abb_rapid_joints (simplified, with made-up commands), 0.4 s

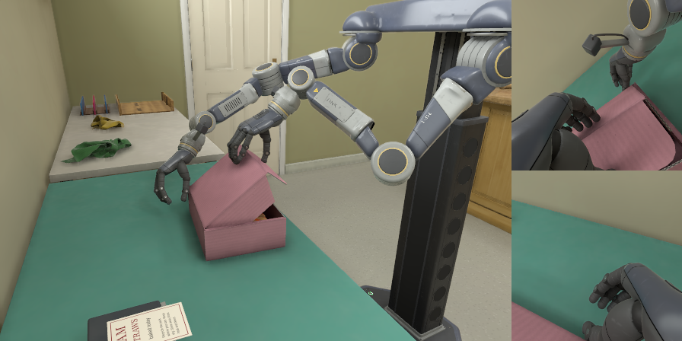R joints 34 73 -103 46 110 -26 9, 696 -199 64, 3 47 -88, 100 -6 0, 25, tips 15 27 124, 21 67 125, 4 67 125, -12 67 122, -28 70 110. L joints -18 45 -40 86 -5 -91 47, 511 -110 180, 13 -2 -99, -98 14 -13, 67, tips 15 -5 124, 21 -87 126, 4 -87 126, -13 -88 122, -27 -87 110. Torso joints 593. Base. Camera 891 715 485, -41 -84 -35, -90 44 0
T_ROB_R: MoveAbsJ [34.4,72.7,-103.1,45.7,110.0,-26.3,9.3], v10, fine, tool0;
T_ROB_R: g_MoveTo 25.4;
T_ROB_R: Set_thumb [14.5,27.0,123.9];
T_ROB_R: Set_index [21.4,67.2,125.2];
T_ROB_R: Set_middle [4.0,67.5,125.3];
T_ROB_R: Set_ring [-12.2,67.3,121.6];
T_ROB_R: Set_little [-27.6,69.9,109.6];
T_ROB_L: MoveAbsJ [-18.0,45.1,-39.9,85.7,-4.6,-90.9,47.1], v10, fine, tool0;
T_ROB_L: g_MoveTo 67.0;
T_ROB_L: Set_thumb [15.2,-4.8,124.3];
T_ROB_L: Set_index [21.0,-86.8,125.5];
T_ROB_L: Set_middle [4.0,-86.9,125.5];
T_ROB_L: Set_ring [-12.5,-88.0,121.9];
T_ROB_L: Set_little [-27.0,-87.0,109.8];
Set_torso [593.0];
Set_base [0.0,0.0,0.0];

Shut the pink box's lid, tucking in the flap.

T_ROB_R: MoveAbsJ [34.2,72.6,-102.9,45.4,110.1,-26.4,9.1], v10, fine, tool0;
T_ROB_R: g_MoveTo 26.8;
T_ROB_R: Set_thumb [15.5,26.0,124.9];
T_ROB_R: Set_middle [4.0,67.5,125.2];
T_ROB_R: Set_ring [-12.2,67.5,121.7];
T_ROB_R: Set_little [-27.5,70.0,109.6];
T_ROB_L: MoveAbsJ [-15.8,39.4,-43.9,83.9,-12.2,-80.1,51.0], v100, fine, tool0;
T_ROB_L: g_MoveTo 54.0;
T_ROB_L: Set_thumb [15.8,-7.3,124.5];
T_ROB_L: Set_index [21.0,-87.7,125.5];
T_ROB_L: Set_middle [4.0,-87.8,125.5];
T_ROB_L: Set_ring [-12.5,-88.1,121.9];
T_ROB_L: Set_little [-27.3,-89.1,109.1];
Set_base [0.1,0.0,0.0];
